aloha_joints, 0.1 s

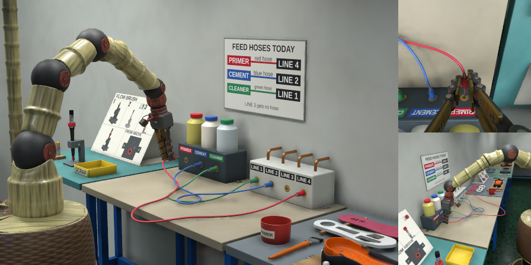R joints -50 23 33 65 -7 47 26, 520 551 83, 20 11 -97, -47 88 0, 14. Torso joints 106. Base. Camera 128 -1887 617, 20 96 -18, 98 -21 -1
[-0.875, 0.400, 0.574, 1.135, -0.118, 0.816, 0.456, 0.11, 0.106, 0.000, 0.000, 0.000]

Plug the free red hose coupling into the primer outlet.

[-0.871, 0.445, 0.569, 1.103, -0.123, 0.812, 0.472, 0.00, 0.106, 0.000, 0.000, 0.000]
